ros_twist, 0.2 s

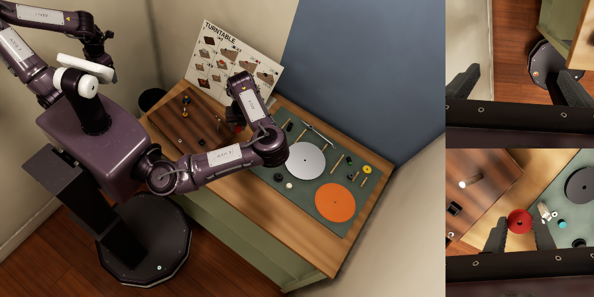R 483 -211 155, 0 0 -100, 66 -75 0, 34. L 328 367 191, 0 0 -100, 0 -100 0, 110. Base. Camera -157 -527 1293, 41 24 -88, 60 -80 6

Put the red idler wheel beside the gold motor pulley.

right_twist: {linear: {x: 0.015, y: 0.222, z: 0.049}, angular: {x: 0.00, y: 0.00, z: 0.00}}
right_gripper: {position: 0.025}
left_twist: {linear: {x: 0.000, y: 0.002, z: -0.001}, angular: {x: 0.00, y: 0.00, z: 0.00}}
left_gripper: {position: 0.110}
cmd_vel: {linear: {x: 0.000, y: 0.000}, angular: {z: 0.00}}
